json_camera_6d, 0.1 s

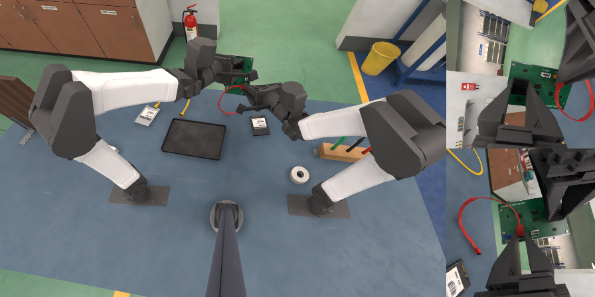R 77 -213 653, -45 -69 57, 2 -64 -77, 13. L 56 -275 609, 47 -56 68, -5 75 65, 30. Camera 1478, 0 -49 -87
{"right": {"position": [0.077, -0.213, 0.653], "rotation": [-0.894, 0.329, -0.304, 0.024, -0.643, -0.766], "gripper": 0.013}, "left": {"position": [0.056, -0.275, 0.609], "rotation": [0.883, 0.343, -0.321, -0.055, 0.754, 0.655], "gripper": 0.030}}

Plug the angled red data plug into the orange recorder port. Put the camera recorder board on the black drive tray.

{"right": {"position": [0.077, -0.214, 0.653], "rotation": [-0.895, 0.302, -0.329, 0.034, -0.688, -0.725], "gripper": 0.003}, "left": {"position": [0.055, -0.275, 0.609], "rotation": [0.884, 0.341, -0.319, -0.055, 0.754, 0.655], "gripper": 0.019}}
